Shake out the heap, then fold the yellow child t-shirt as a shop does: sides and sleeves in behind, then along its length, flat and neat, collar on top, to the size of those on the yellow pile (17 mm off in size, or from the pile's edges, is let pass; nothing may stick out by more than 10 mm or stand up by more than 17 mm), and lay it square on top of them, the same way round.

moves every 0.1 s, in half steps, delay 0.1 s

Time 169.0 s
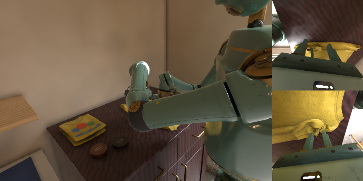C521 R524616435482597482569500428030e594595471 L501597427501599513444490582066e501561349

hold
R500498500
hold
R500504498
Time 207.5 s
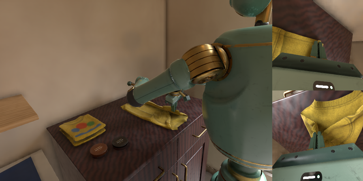C521 R548614455504596528430523433003e614569462 L495618519484573566565458563003e496571411

R482526480504500496500 L486512484510500490500
R486524484 L488510486508500492500
R494516490
L500502498
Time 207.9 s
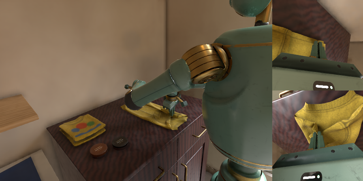C521 R544620452507595530430526433003e610570456 L493620516488570570562450560003e494572406

R500498500 L502500500
hold
hold
L500498498
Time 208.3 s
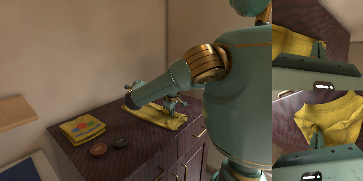C521 R544620452506595530430525433003e610570456 L493620516488570570562450560003e493572406

L496498494
L488500488
L484500484
L486498484
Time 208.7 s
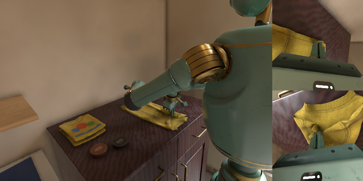C521 R544620452506595530430525433003e610570456 L491620515488570570562450560003e493572405

hold
hold
L500500500
hold
R500500498502500500518 L500498498502500500519
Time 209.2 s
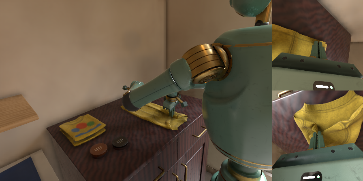C521 R544620452506595530430525433003e610570456 L490620513488570570562450560003e491572403

R498498496500500500500 L498496496500500500500
R496498496498500502500 L496496494498500502500
R496496494 L496496496
R496496494498500502500 L496496496498500502500
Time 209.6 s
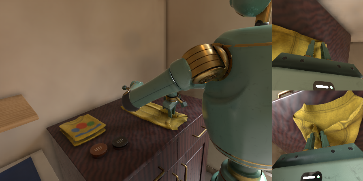C521 R544620451506595529430525433021e610570456 L489620513488570570563451560022e491571402

R496496494498498502500 L496496494498500502500
R496498494498500502500 L494496492498500504500
R494498492498500502500 L490498488496500504500
R490496488498500502500 L484498484
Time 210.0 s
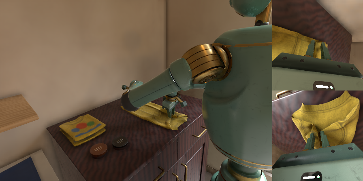C521 R543619450504596528430523432021e610570455 L488619512487571569563453561022e490571402

R488496486498500502500 L482498482496500502500
R488498486498500502500 L484498482496500504500
L490498488
R498498498
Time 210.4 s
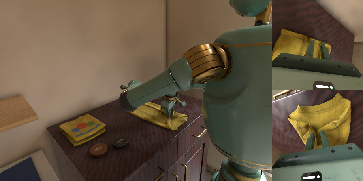C521 R541619448503596527430521432021e608570454 L485619509485573567564455562022e488570399

hold
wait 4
L502498502
hold
hold
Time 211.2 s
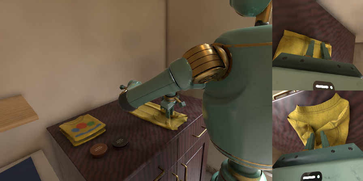C521 R540619448503596527430521432021e608570453 L484619508485573567565456563022e488570399

hold
R502480502496496504506 L500484490496500502511
R504460504492490506500 L500470482492502502500
R506450504490488508500 L499460478490502504500
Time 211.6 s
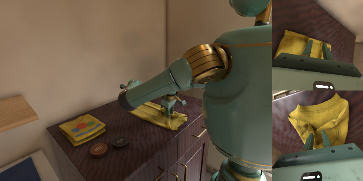C521 R540616448501597525431518430027e609570454 L484617507484574565565458563033e487569399

R508456506490486506500 L501464478490500502500
R512468514492478504500 L507472474492492492500
R517480522496470502500 L515480470494482482500
R521486524496464502500e532514519 L521484467493476476500
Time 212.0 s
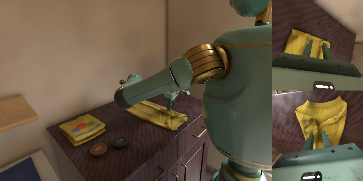C521 R542608450494598519441511420027e613568461 L485610502484578560562460568033e484565397

R521488524496464500500 L521484467493474474500
R521490524496464500500 L521484467495474474500
R519488526496462500500 L521486467495474476500
R521488526496462502500 L521484467493474476500
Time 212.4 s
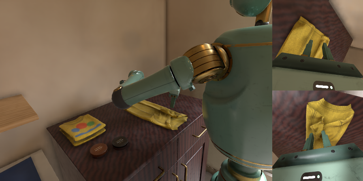C521 R546606455488598513464508407027e619570465 L489607495488583555541453579033e482564394

R521488524496464502500 L523484467493476474500
R521488524496464500500 L523484467493476474500
R521488524496464500500 L521486467493474476500
R521488524496462502500e526508509 L521484469493474476500
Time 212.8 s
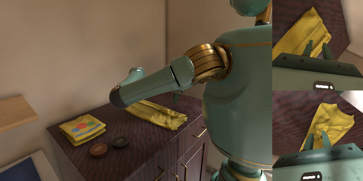C521 R550603460485599507490505401027e626571469 L494604488493586550517452586033e481562391

R521488524498462502500e524510507 L523484469493474474500
R521488524498464502500 L523484467493476474500
R521488522496466500500 L521486469495478478500
R512492514498478500500 L514490482496486486500
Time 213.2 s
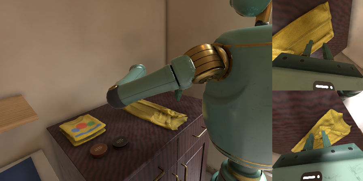C521 R554601465483598500517503401027e631572471 L498601482500589546493454589033e479560388

L506496492498494494500
R502500500500500500500
hold
R500500500500498500500 L502498498498500498500
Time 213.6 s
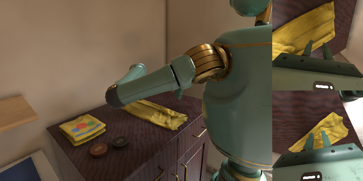C521 R556600467483598498523502403027e633572472 L499600480502589545487456589033e478559386

R502500504500488500500 L514498482494490492500
R506502508500478502500 L527500465490480484500
R508504508500474502500 L535500455488474482500
R508504508502472504500 L539500453486474480500
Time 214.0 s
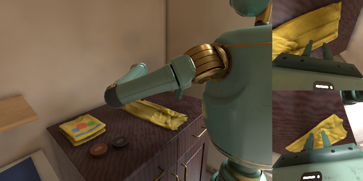C521 R556600468483598496531502405027e633573472 L502600477504591542478460589033e477558385

R508504510502472504500e506514492 L537500455484474480500
R508504510500472502500 L537500455484472480500
R506504510500470502500 L537498455486472480500
R508506510500470502500 L537498455486474480500
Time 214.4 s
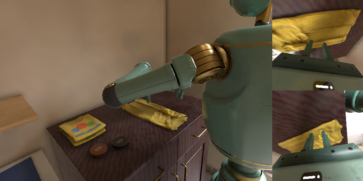C521 R558601470482598493550503413027e635575471 L510600467509594533456474586033e476556382

R508504508500472504500 L537498455485474478500
R508504508502474504500 L535498457486476480500
R504502506502484502500 L523500471490484488500
hold
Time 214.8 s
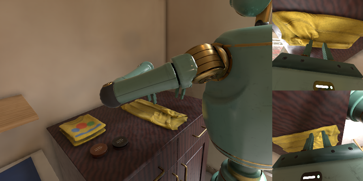C521 R559603472481598490568505427027e636576471 L518600457518595526436491577033e475554379

hold
hold
R504502500498500500500 L532508501498498498500
R508504500496498498500 L564518505494496498500
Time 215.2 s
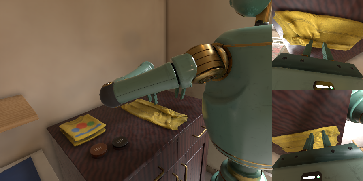C521 R559603472481598490569505427027e636576471 L519600457518595525435492576033e475554379

R510508502494498498500 L580522506492494498500
R510508504494500500500 L578522506492494498500
R510508502494500500500 L578522504492494498500
R508506502494498500500 L574524504492494498500
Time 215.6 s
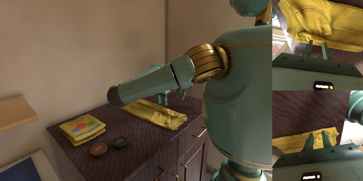C521 R561604473482597485569502428027e638577471 L535605458519596520432498573033e479560389

R508510500 L554530507
R508516500496500502500 L534538509
R508518498e510522486 L522542511
R506516496496500504500 L518538510500500500500
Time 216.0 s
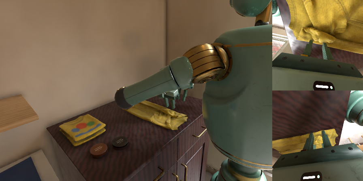C521 R563607473482597482570500428027e640579470 L544611460519597518430500572033e485566397

L510524506
R502502500 L504508502
hold
hold
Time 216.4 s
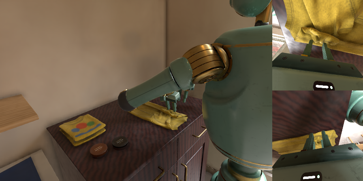C521 R563609473480596481570500428027e641581468 L547617461519597518430500572033e487569398

L500512502
L500522502
L500518502
L500506500
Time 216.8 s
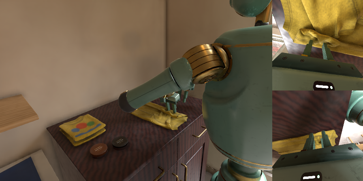C521 R563609473480596481570500428027e641581468 L547619462519597518430500572033e488570398

hold
hold
L500500500500500500497
hold
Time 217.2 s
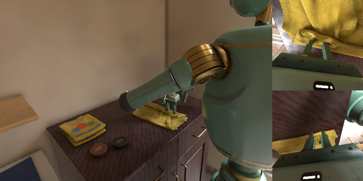C521 R563609473480596481570500428027e641581468 L547620462519597518430500572033e488571398

L502498500500500500497
hold
L500498498500500500497
L500500498
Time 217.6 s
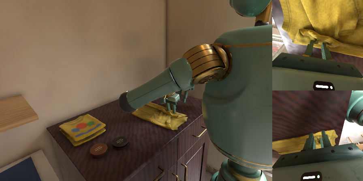C521 R563609473480596481570500428027e641581468 L547620462519597518430500572024e488571398

L500500500500500500497
hold
L500498500500500500497
hold
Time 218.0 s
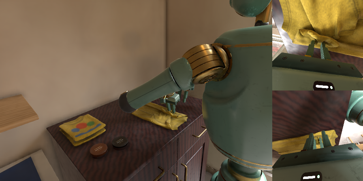C521 R563609473480596481570500428027e641581468 L547620462519597518430500572018e488571398

L500500498500500500497
hold
L502500500500500500497
hold
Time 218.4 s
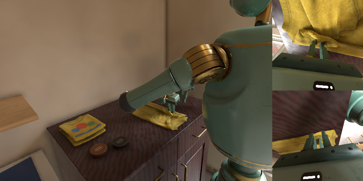C521 R563609473480596481570500428027e641581468 L547620462519597518430500572012e488571398

L500498500500500500497
L500498498
L500498498500500500497
hold
